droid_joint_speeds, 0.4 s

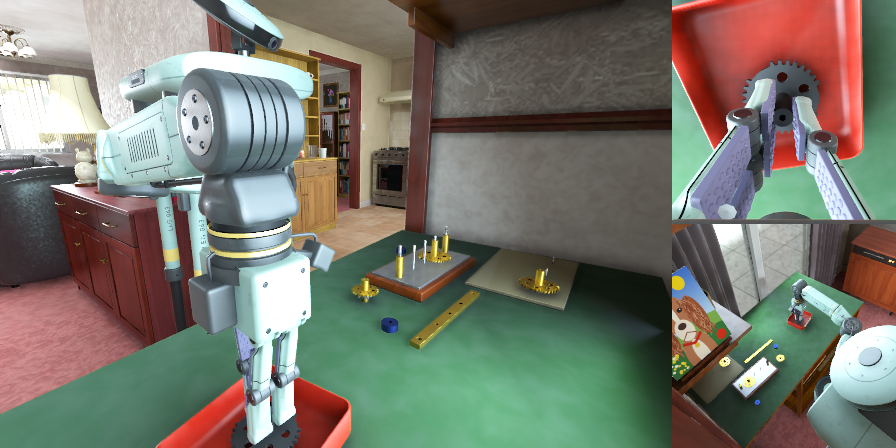R joints 75 101 -85 76 -80 98 -88, 710 -353 848, 0 0 -100, -100 0 0, 12. Torso joints 552. Base. Camera 931 -485 1083, -67 70 -25, 72 69 -1

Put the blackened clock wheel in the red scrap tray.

[0.00, 0.00, 0.00, 0.00, 0.00, 0.00, 0.00, 0.77, 0.000, 0.000, 0.000, 0.000]
